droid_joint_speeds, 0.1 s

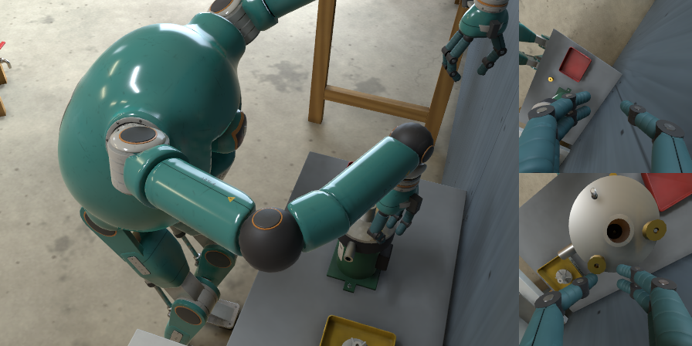R joints 117 56 -77 94 101 -91 3, 527 -112 189, 1 -1 -100, 48 88 0, 26, tips 0 -20 145, 12 24 147, -12 24 147. L joints 142 53 -97 54 -62 104 61, 600 201 374, 0 0 -100, 87 50 0, 41, tips 0 30 145, 12 -29 146, -12 -29 146. Torso joints 402. Base. Camera 521 -858 1098, -22 65 -73, 94 34 1

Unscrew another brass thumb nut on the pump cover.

[0.18, 0.22, -0.25, 0.32, 0.12, 0.20, 1.90, 0.76, 0.000, 0.000, 0.000, 0.000, 0.000, 0.000, 0.000, 0.000, 0.000, 0.02, 0.00, 0.00, -0.01, 0.00, 0.01, 0.00, 0.67, 0.000, 0.000, 0.000, 0.000, 0.000, 0.000, 0.000, 0.000, 0.000, -0.004, 0.000, 0.000, 0.00]
